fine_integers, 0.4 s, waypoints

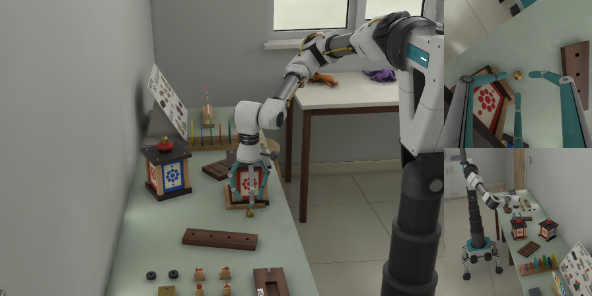R 406 -324 60, 0 0 -100, 87 49 0, 57, tips 0 -35 199, 30 17 199, -30 17 199. Base. Camera 554 1106 872, -4 -92 -40, -100 6 -3
40569,-32368,5973,-15784,-27135,-32,5650,0,-3461,19932,3027,1727,19930,-2985,1729,19903,0,0,0

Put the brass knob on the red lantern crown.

40576,-32252,2343,-15688,-27235,66,4037,0,-2575,19933,2309,1358,19932,-2250,1300,19902,0,-7,1
